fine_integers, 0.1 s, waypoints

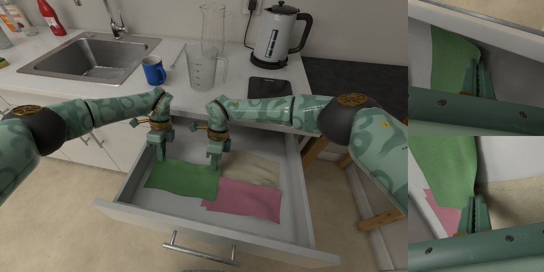R 464 -33 801, -35 7 -94, 92 -19 -35, 2. L 502 155 802, -36 8 -93, 91 -19 -37, 2. Base. Head 0 50. Camera 157 0 1334, 64 0 -77, 0 -100 0
46384,-3337,80102,-22055,-17981,3334,195,50247,15472,80216,-21956,-17786,3339,207,0,0,0,17,8735

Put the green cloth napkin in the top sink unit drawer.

46860,-3358,79863,-22077,-17995,3311,0,50677,15397,79922,-21954,-17785,3348,125,17,71,0,188,8774
